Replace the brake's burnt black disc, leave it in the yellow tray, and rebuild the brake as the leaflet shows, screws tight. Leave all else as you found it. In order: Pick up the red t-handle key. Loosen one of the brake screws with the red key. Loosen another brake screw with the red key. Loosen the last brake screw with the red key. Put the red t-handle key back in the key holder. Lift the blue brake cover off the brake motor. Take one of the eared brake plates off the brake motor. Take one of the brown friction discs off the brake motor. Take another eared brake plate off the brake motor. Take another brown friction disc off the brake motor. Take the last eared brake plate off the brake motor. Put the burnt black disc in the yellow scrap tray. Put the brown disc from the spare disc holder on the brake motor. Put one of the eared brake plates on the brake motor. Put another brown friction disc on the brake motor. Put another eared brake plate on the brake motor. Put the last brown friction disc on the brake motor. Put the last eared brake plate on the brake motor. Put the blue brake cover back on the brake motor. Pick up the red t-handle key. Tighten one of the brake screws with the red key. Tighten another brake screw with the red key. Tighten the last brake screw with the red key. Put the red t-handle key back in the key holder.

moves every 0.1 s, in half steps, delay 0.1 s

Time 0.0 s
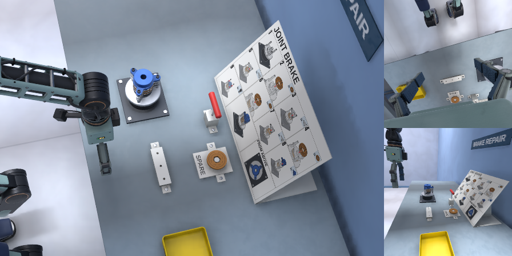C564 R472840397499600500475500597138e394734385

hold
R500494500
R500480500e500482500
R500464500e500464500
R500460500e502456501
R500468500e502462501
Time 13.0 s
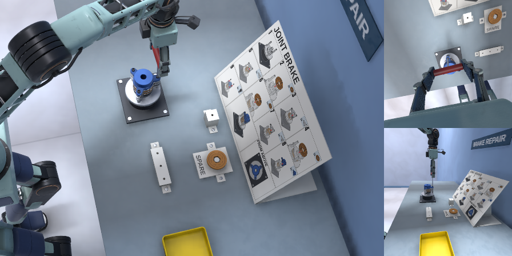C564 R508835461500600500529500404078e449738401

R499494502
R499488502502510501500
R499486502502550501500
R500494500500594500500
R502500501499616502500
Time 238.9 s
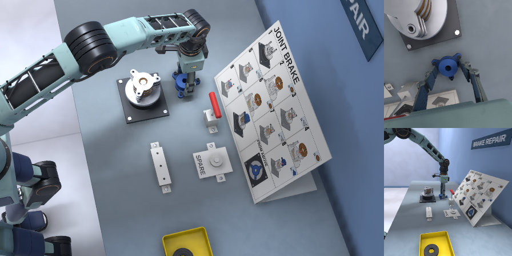C564 R529881472500600500474500597067e470769424

hold
hold
R500500500500500500475
hold
hold
hold
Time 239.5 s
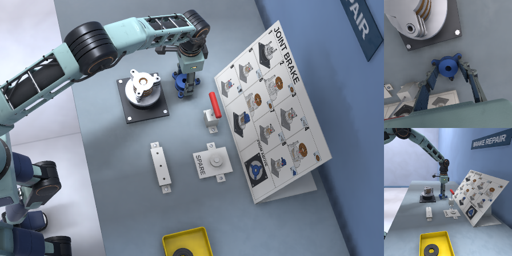C564 R529881472500600500474500597053e470769424

hold
hold
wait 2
R498490499
R498474499
R500450500
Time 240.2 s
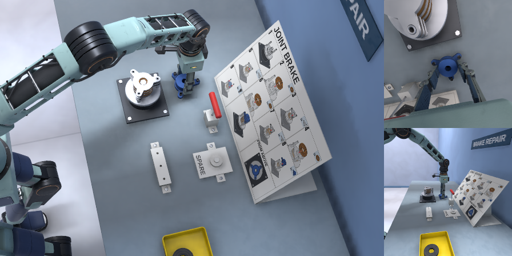C564 R529881471500600500474500597053e469769424

R496432499
R489414496
R478406490
R466406483
R450420478
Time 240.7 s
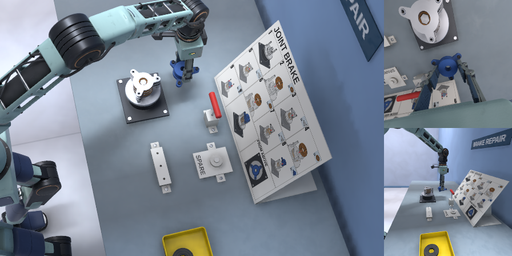C564 R526860470500600500474500597053e463758420

R435438473
R423452466
R415476464
R419498465
R435516473
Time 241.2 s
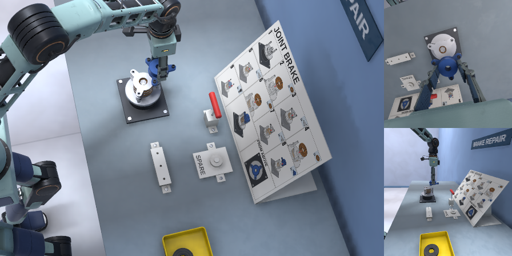C564 R506848462501600500474500597053e447740412

R455522482
R480520491
R494514498
R500506500
R500500500
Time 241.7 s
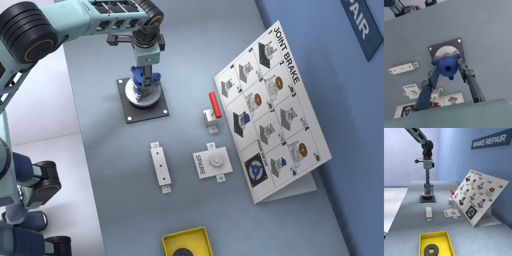C564 R498854458500600500474500597053e443736410

hold
hold
R498502499
R497504501
R497506501
R500504500
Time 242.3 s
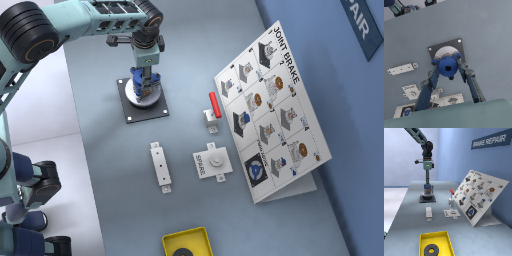C564 R498855458500600500474500597054e443737410

R500502500
R500502500
hold
hold
R498502499500500500540
R498502499500500500540
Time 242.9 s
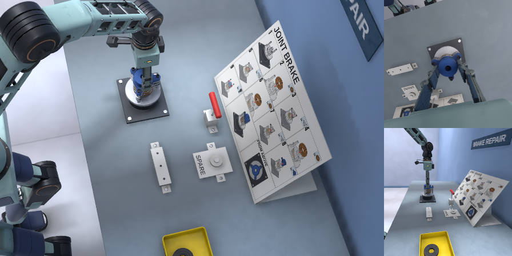C564 R498856458500600500474500597054e443737410

R498500499500500500540
R500500500500500500534
hold
hold
hold
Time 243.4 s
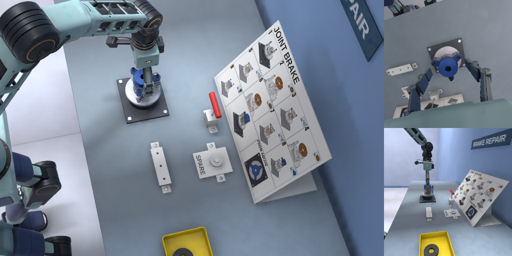C564 R498856458500600500474500597100e443737410

hold
R500496500
R500486500
R500478500
R500472500
R515472495
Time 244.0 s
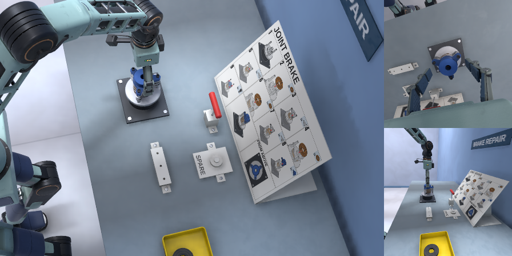C564 R498853458500600500474500597100e441736409

R537476486
R563484478
R582490472
R590498468
R592502469
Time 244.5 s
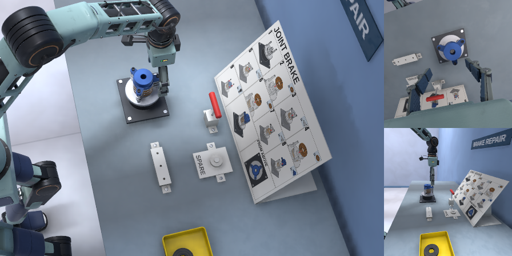C564 R510848454500600500474500597100e447738408

R592504469e556540490
R594506470
R592510469
R590514468
R578518472
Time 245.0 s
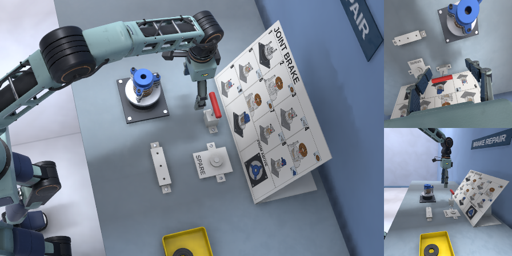C564 R538849445499600500474500597100e466754406

R558520480
R536516489
R514508496
hold
hold
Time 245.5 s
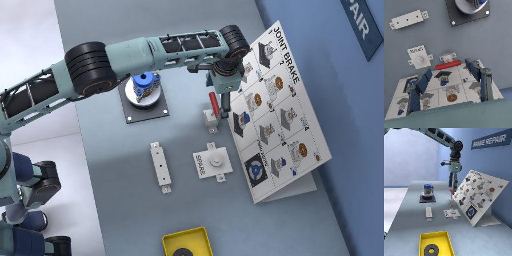C564 R549853441499600500474500597100e471761407

hold
R499518502500502500500
R502534501
R502540501500502500500
R500532500
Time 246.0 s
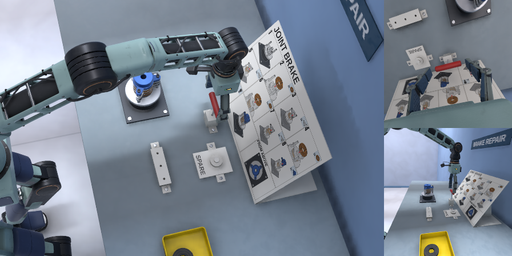C564 R549857441500600500475500597100e472763407

R499522502
R500512500
R500506500
hold
hold
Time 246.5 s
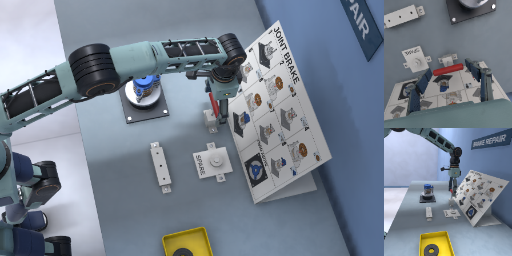C564 R549862441500600500476500597100e473764407

R500500500500500500468
hold
hold
hold
hold
